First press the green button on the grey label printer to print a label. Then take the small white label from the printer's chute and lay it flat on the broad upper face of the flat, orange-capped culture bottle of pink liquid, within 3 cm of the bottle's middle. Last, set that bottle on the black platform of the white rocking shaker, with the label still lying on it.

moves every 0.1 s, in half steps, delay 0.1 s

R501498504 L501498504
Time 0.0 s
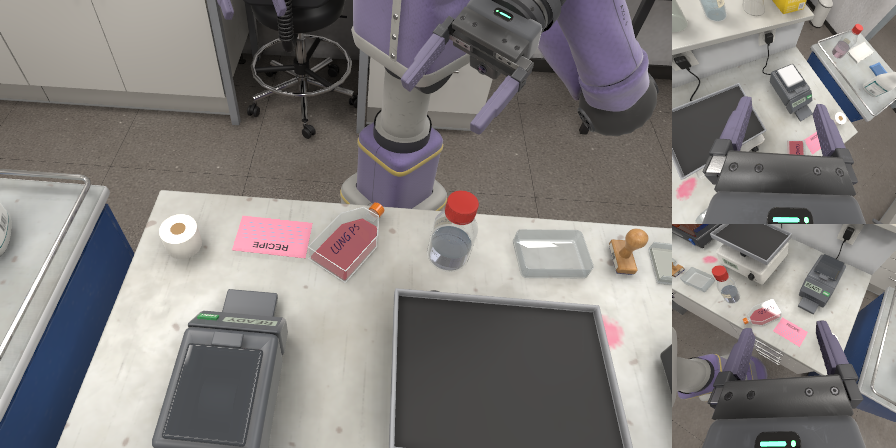C553 R475599423532545417413480455068e463613505 L527577347438547437425491566068e588601379

L492506503500498500500
L480518501502496498500
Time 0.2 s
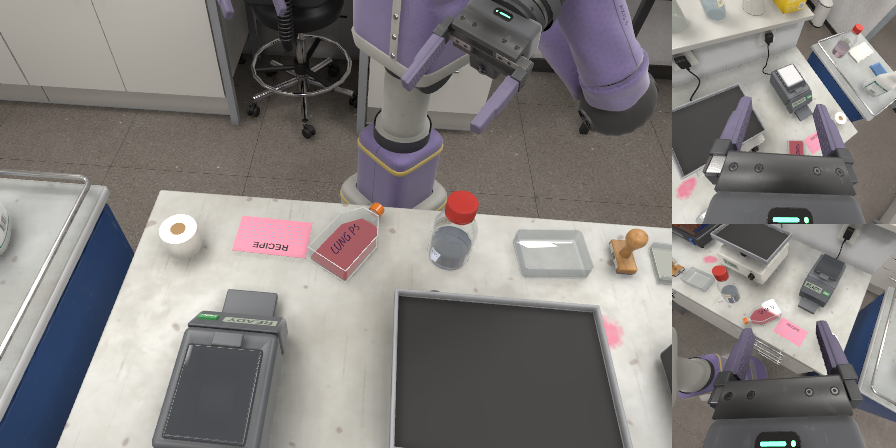C553 R475599423532545417413480455068e463613505 L526578347439547436425490565068e588600379

L460534501503494496500
R500500502 L437548500507490493500
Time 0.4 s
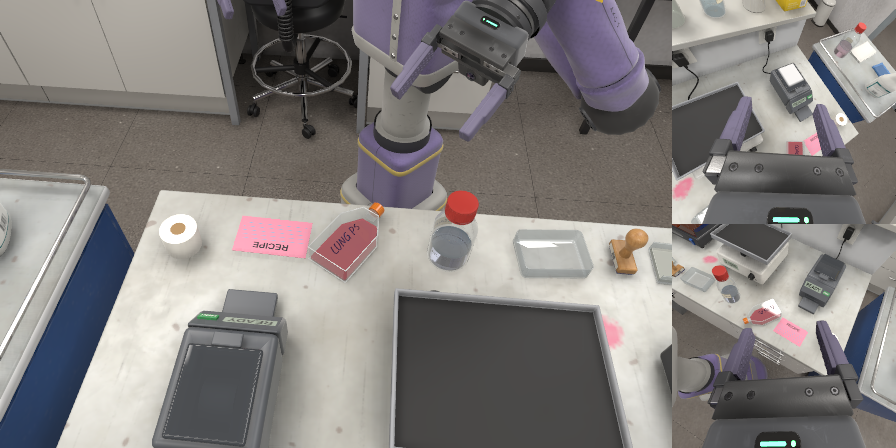C553 R475599423532545417413480455068e463613505 L522581346441549436423491564068e588598378

L434554501507488493500e494434473
L446552501507490495500e475466475
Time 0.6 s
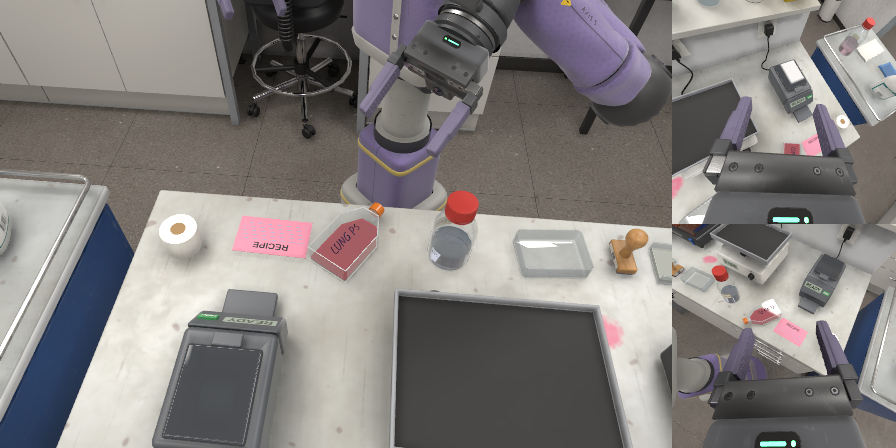C553 R475599422532545417413480456068e463613505 L514588346446552434420492560068e588591375

L452548502505490495500e445514477
L444552503505490493500
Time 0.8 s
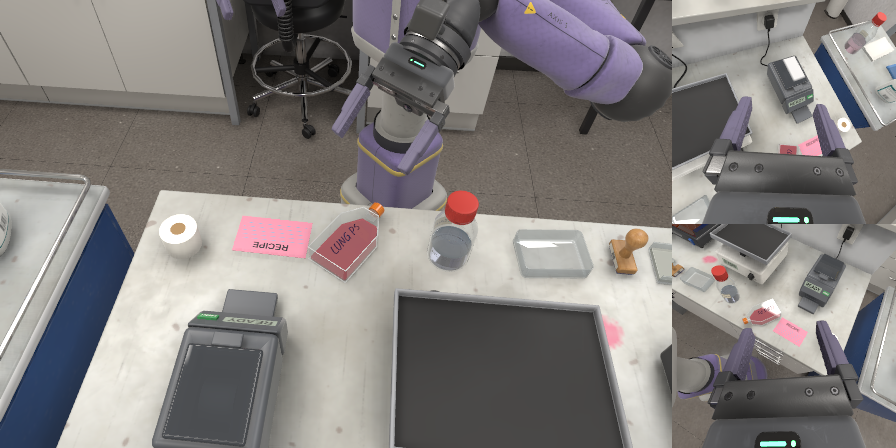C553 R475599422532545417413480455068e463613505 L507595345450555433417492555068e583592372

L430560505507488493460
L420564507509486493460
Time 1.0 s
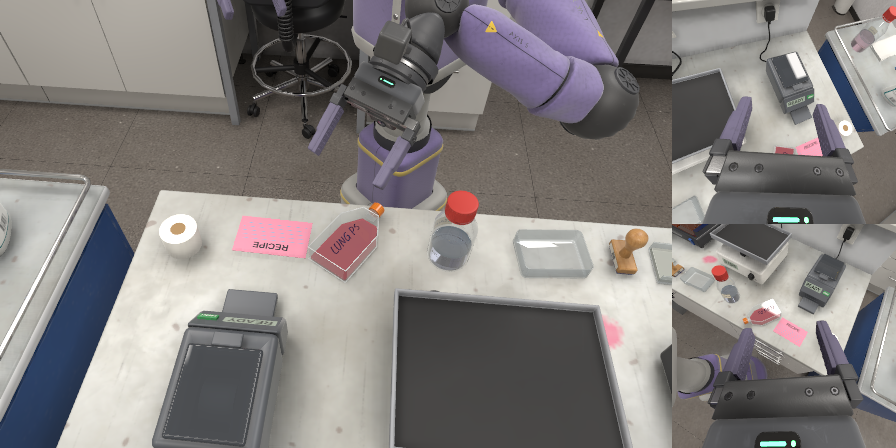C553 R475599422532545417413480456068e463613505 L501600345454558433415492552066e572598371

L418566507509486491460
L422568508509486491460
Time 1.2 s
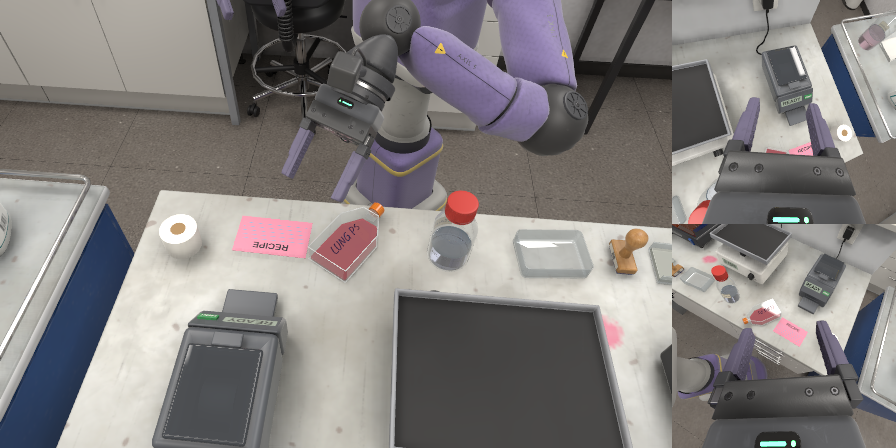C553 R475599422532545417413480456068e463613505 L489609345461563432411494546030e561603372

L424568508507486493463
L422566508507486493500
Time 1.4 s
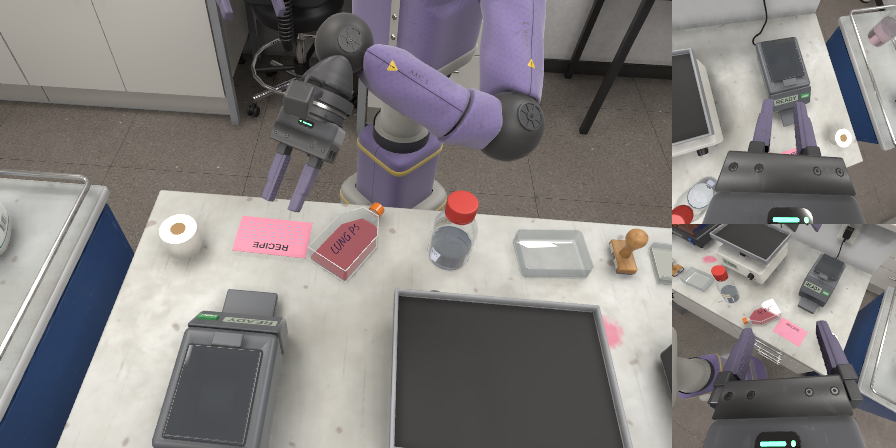C553 R475599423532545417413480456068e463613505 L483615346465565432409495542008e551607374

L422566508509486491500
L425566510509486493500
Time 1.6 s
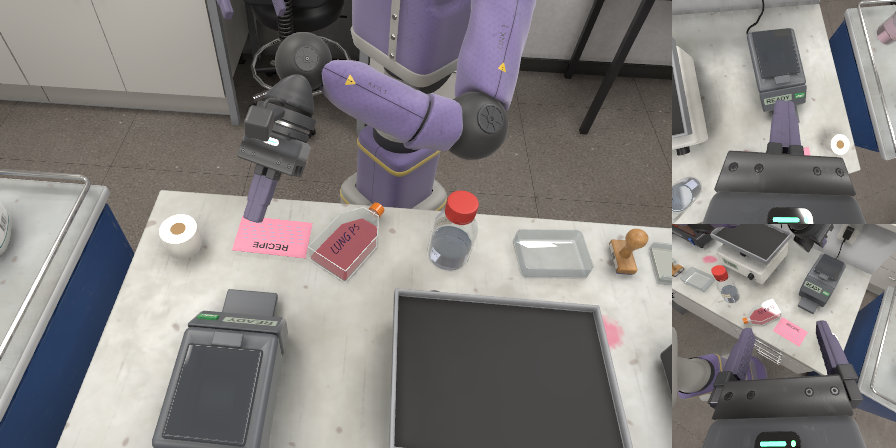C553 R475599423532545417413480456068e463613505 L474622346471568433407497537000e541608377

L429562509509488493500
L442550508507490495500
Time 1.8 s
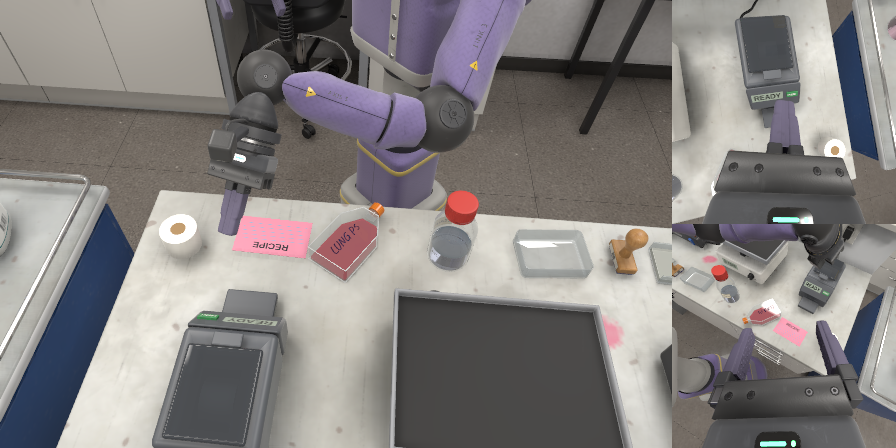C553 R475599423532545417413480456068e463613505 L466630347477571434405499532000e532608382

L461536507506492497500
L481520507
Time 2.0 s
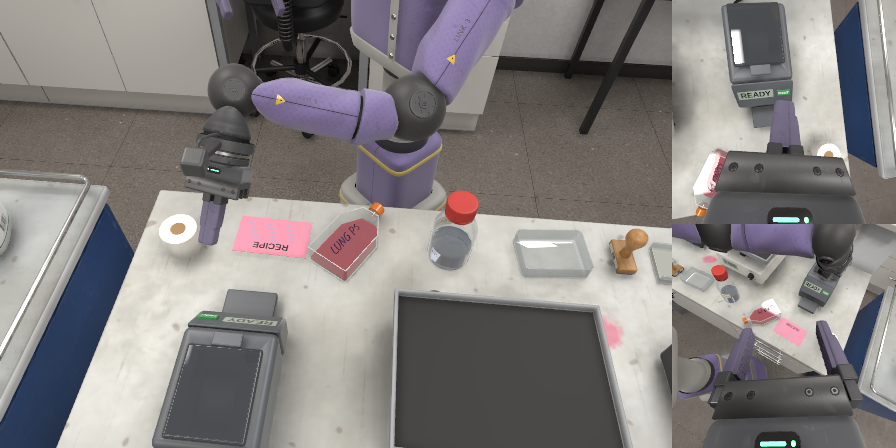C553 R474599423532545417413480456068e463613505 L461634348480573434404500529000e526607385

L496508503502498500500
hold
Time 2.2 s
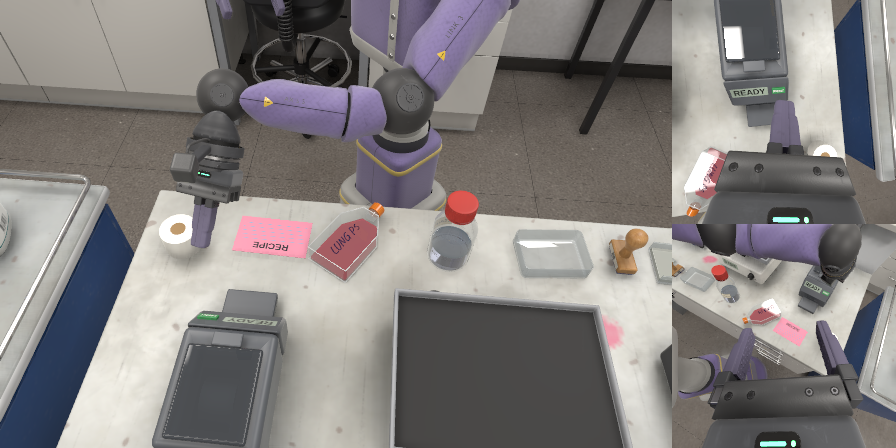C553 R475599423532545417413480455068e463613505 L460635348481573434404500528000e525606386

hold
hold
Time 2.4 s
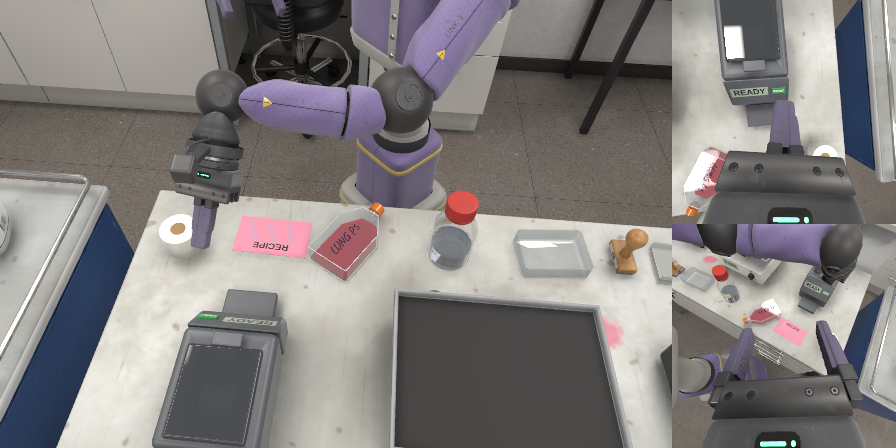C553 R475599423532545417413480455068e463613505 L460635348481573435404500528000e525606386

L504498501
R504500501 L504500501
R504510501e495504505 L504510501e496510501
R502528502e491514509 L504528501e496526499
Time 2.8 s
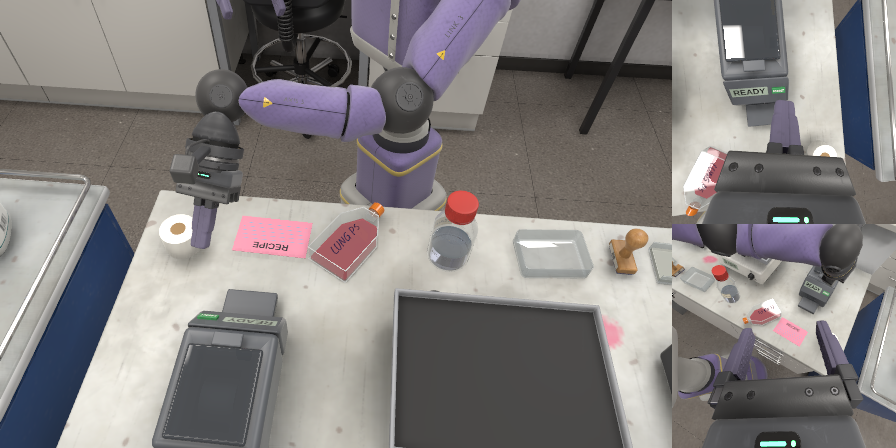C553 R475600423532545417413480455068e462613506 L460636348481573435404500528000e525607386

R502542502e491524509 L504540499e496536499
R502546500e493528509 L504546499e496538499
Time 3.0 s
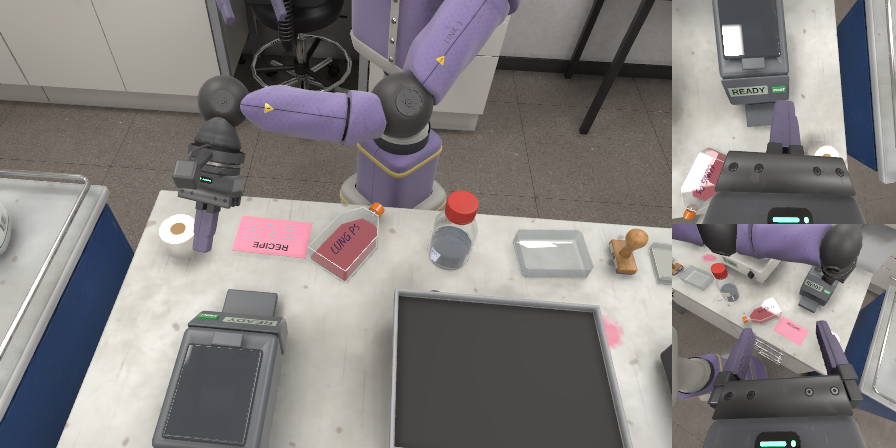C553 R475605423532545417413481455068e462616508 L460641348481573435404500528000e525612386

R502544500e495528509 L504544501e498538498
R504536501e493526505 L504534501e497534496
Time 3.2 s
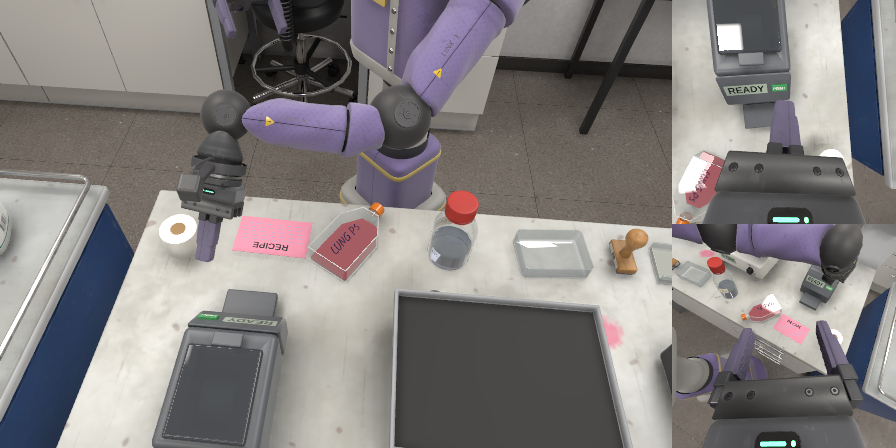C553 R474609423532545417413480455068e461619509 L460645348481573434404500528000e525616385

R504520501e488518500 L504518501e495524495
R504504501e490506497
